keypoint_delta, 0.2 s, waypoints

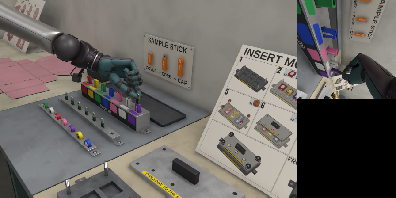R -32 339 764, 57 53 -63, 75 -2 66, 0, tips 15 39 125, 16 54 126, 7 44 68, -10 42 60, -22 40 55. Base. Camera 447, 0 42 91, 100 -1 0

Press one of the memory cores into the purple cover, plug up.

R500504501t501506498i501494499m500500500r500500500l500500500 B500500500
